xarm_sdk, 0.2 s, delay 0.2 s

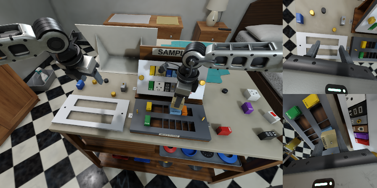R 421 -208 99, 0 0 -100, 88 -47 0, 43. L 507 127 179, 31 -13 -94, -39 -92 0, 62. Base. Head -8 48. Camera 118 -11 505, 66 -9 -75, -14 -99 0
right.set_servo_cartesian([420.6, -208.0, 98.8, 179.8, -0.1, 62.0])
right.set_gripper_position(331)
left.set_servo_cartesian([506.6, 127.2, 179.3, 179.9, -19.8, -23.1])
left.set_gripper_position(482)
base.move(0.0, 0.0, 0.0)
head.move(-8.0, 48.3)

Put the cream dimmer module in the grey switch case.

right.set_servo_cartesian([437.2, -133.6, 86.5, 179.8, -0.1, 74.5])
right.set_gripper_position(255)
left.set_servo_cartesian([506.6, 127.3, 179.1, 179.8, -19.8, -23.1])
base.move(-0.1, 0.0, 0.0)
